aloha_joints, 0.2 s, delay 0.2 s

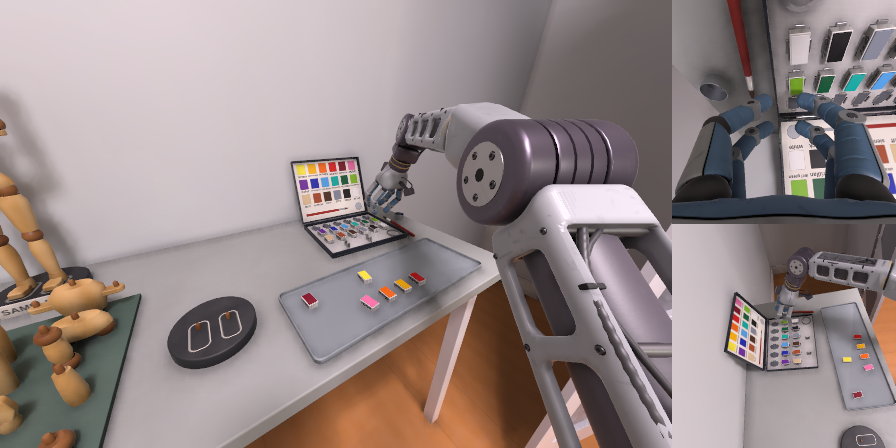R joints -18 44 48 15 68 -120, 1011 305 60, 26 34 -90, -72 69 5, 26, tips 18 -20 147, 18 22 147, -18 21 146, -18 -21 147. Torso joints 26. Base. Head 18 24. Camera 300 219 303, 87 29 -40, 31 -95 0
[-0.321, 0.761, 0.833, 0.260, 1.184, -2.096, 0.21, 0.018, -0.020, 0.147, 0.018, 0.022, 0.147, -0.018, 0.021, 0.146, -0.018, -0.021, 0.147, 0.026, 0.000, 0.000, 0.000, 0.318, 0.413]

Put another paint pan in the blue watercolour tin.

[-0.370, 0.488, 1.295, 0.245, 0.972, -2.075, 0.20, 0.018, -0.021, 0.146, 0.018, 0.021, 0.147, -0.018, 0.020, 0.146, -0.018, -0.020, 0.147, 0.026, 0.000, 0.000, 0.000, 0.318, 0.413]
